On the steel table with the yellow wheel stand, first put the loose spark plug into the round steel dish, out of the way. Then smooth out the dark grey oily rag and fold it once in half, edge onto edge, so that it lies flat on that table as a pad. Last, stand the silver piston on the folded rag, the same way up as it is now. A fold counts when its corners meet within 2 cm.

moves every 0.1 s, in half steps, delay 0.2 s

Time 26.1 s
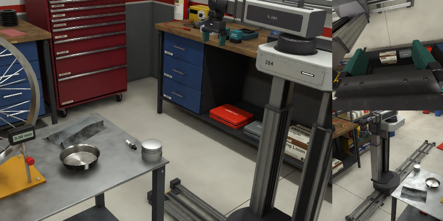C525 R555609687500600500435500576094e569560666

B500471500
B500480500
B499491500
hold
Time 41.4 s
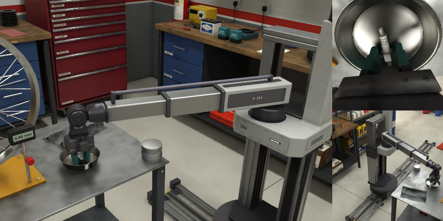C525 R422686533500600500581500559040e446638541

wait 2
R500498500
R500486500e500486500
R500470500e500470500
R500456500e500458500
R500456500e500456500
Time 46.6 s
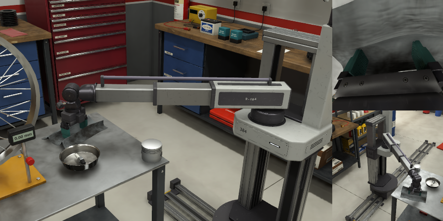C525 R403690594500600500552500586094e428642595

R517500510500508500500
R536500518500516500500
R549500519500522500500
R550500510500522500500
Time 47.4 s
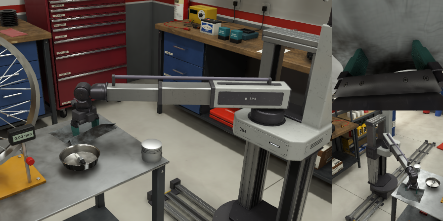C525 R417690597500600500568500573094e442642598

R504500539500514500500
R492500543
R490500530
hold
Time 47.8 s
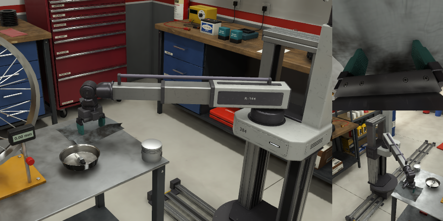C525 R419690604500600500575500566094e444642604

hold
hold
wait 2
R487500510
R477500517
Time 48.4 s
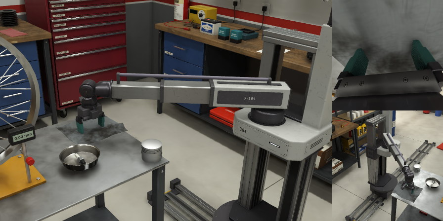C525 R418690606500600500575500566094e443642605

R482500513
hold
hold
hold
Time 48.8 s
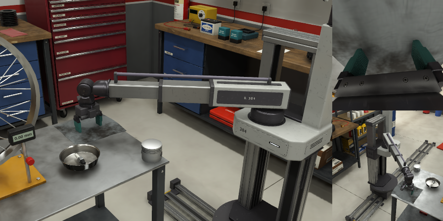C525 R415690608500600500575500566094e440642607

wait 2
R500492500e498490501
R500478500e498478501
R499468498e497468500
R499472498e497472500
hold
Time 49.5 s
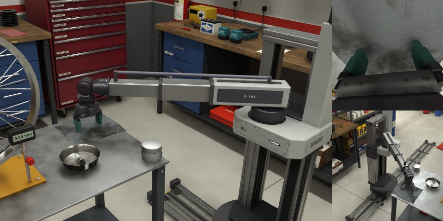C525 R415687608500600500575500566094e440638607

hold
hold
hold
R528498511488504524486
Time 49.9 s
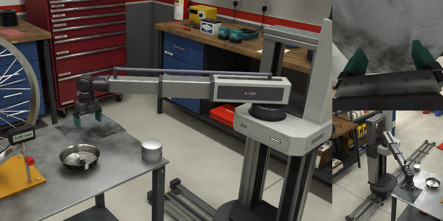C525 R415685608500600500575500566094e440636607

R557488523477508549500
R575474531471510561500
R573462531469510563500
R570450530470508560500
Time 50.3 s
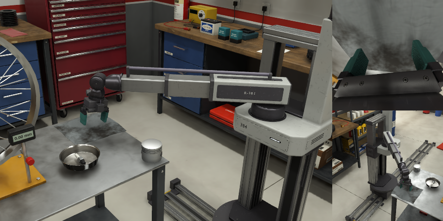C525 R426682612467593485573535559087e462636615

R570436530468508561500
R570424530468508561500
R566420528467508557500
R543444521479506535500
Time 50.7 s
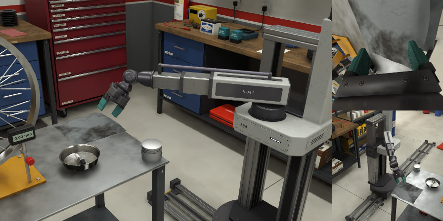C525 R438670618435570471555570545080e494636627

hold
R498496501498500504500
hold
hold
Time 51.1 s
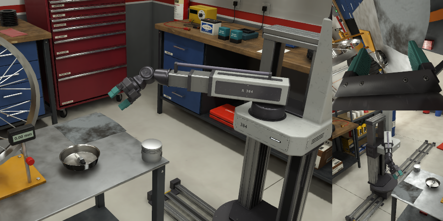C525 R444663620424556467545582537080e505636630

hold
R500504500
R502514499e502514499
R500532500e502530499
R500546500e499542498
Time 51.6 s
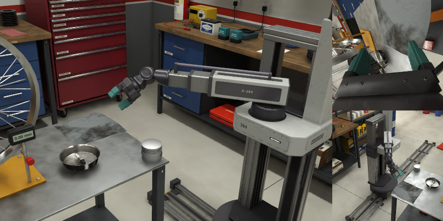C525 R444664620424556466544582536080e505637630

R500558500e496548498
R500560500e496548498
R500558500e496546498
R500554500e499546498
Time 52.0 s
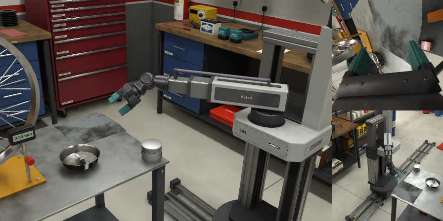C525 R444673620425557467545581537080e504647630

R500552500e500546500
R500552500e500546500
R500548500e502546499
R500534500e503538500
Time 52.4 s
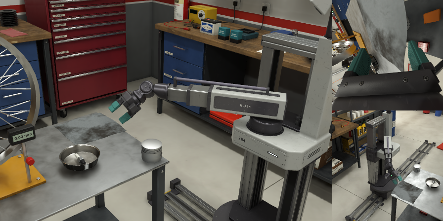C525 R444683620425557467545581537080e504657630

hold
hold
hold
R500500500
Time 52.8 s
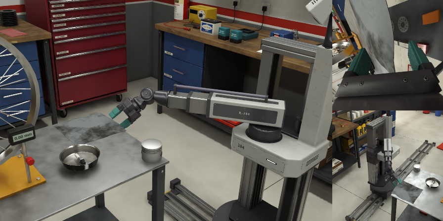C525 R444689620424556466544582536080e505662630

hold
R500502500500500500460
R500502500500500500460
R500500500500500500460
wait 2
R500500500500500500460
R500500500500500500460
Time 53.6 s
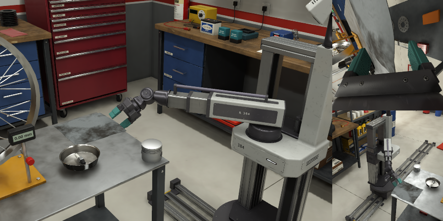C525 R444689620424556466544582536067e505662630

R500500500500500500460
R500500500500500500460
R500500500500500500460
hold
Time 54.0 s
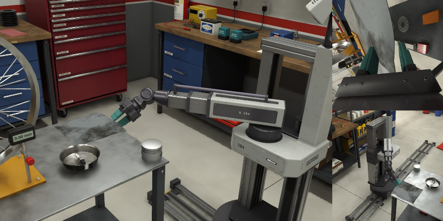C525 R444689620424556466544582536035e505662630

hold
hold
hold
hold
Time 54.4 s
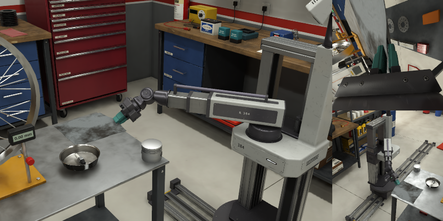C525 R444689620424555466544582536003e505662630

hold
hold
R500494500e499490498
R500476500e499472498
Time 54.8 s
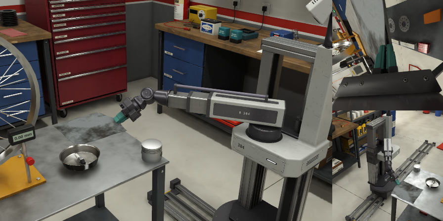C525 R444688620424555466544583535002e505662630

R500456500e499458498
R500446500e500452500
R500448500e500452500
R500458500e497454500
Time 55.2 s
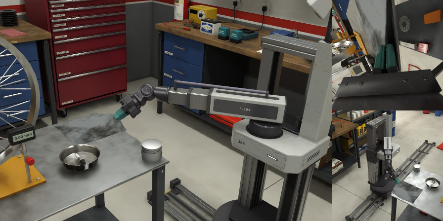C525 R444681620424555466544582536002e505654630

R500472500e497470500
hold
hold
hold
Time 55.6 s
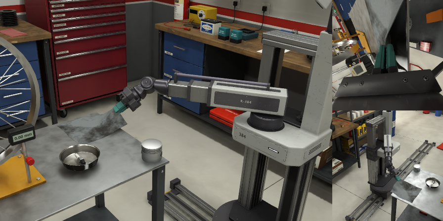C525 R444675620424556466544582536002e505648630

R492526496514500485500
R486550491525500469500
R482558486530500463500
R486552488530500463500
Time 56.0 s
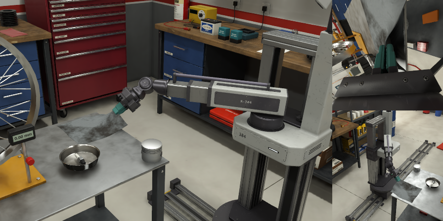C525 R442680619430565471552574543002e501648627

R491532492519502476500
hold
R501502502502500499500
hold
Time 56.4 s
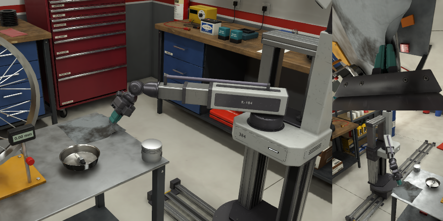C525 R440687618442580482563557552002e493648622

R500500500
hold
R500490500e500490500
R500476500e498476501
R500458500e501462502
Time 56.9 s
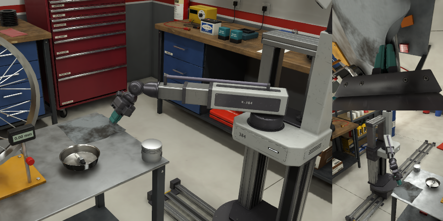C525 R440687618442580482563557552002e493648622

R500448500e503454500
R500446500e503452500
R500450500e500454500
R500462500e497460500
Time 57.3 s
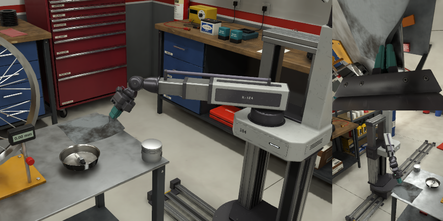C525 R440677618442579482563558552002e493639622

Re497478500
R500496500
hold
hold
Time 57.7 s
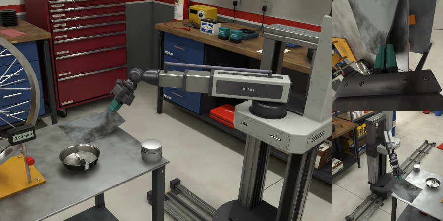C525 R440672618442580482563557552002e493633622

hold
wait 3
R495522496515500479500
R491540494532502459500
R490542493540502450500
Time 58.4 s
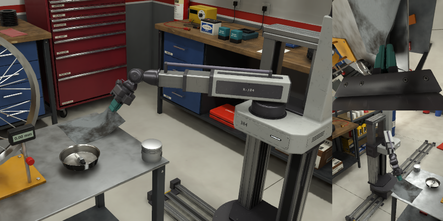C525 R440675617449585487568548556002e491634621

R494532495540502450500
R495520496539502449500
R494510495539504449500
R491496492542504449500
